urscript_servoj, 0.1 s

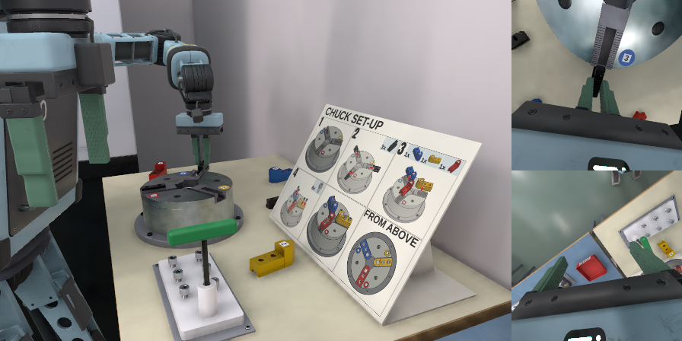R joints 4 113 16 125 -66 85 -142, 312 -388 300, 0 0 -100, 0 100 0, 110. L joints 103 61 -108 129 -98 78 -29, 335 260 116, 0 0 -100, -99 14 0, 13. Torso joints 509. Base. Camera 489 -750 413, -2 95 -31, 100 1 -2
servoj([0.0739, 1.9647, 0.2779, 2.1828, -1.1524, 1.4824, -2.4747]) # right
rq_move(0) # right
servoj([1.8023, 1.0604, -1.8792, 2.2558, -1.7100, 1.3552, -0.5030]) # left
rq_move(224) # left
set_torso([0.509])
set_base([0.000, 0.000, 0.0000])

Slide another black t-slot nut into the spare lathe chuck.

servoj([0.0746, 1.9632, 0.2766, 2.1824, -1.1534, 1.4831, -2.4756]) # right
servoj([1.7982, 1.0508, -1.8783, 2.2573, -1.7135, 1.3544, -0.4910]) # left
rq_move(254) # left
set_base([0.000, 0.000, -0.0002])
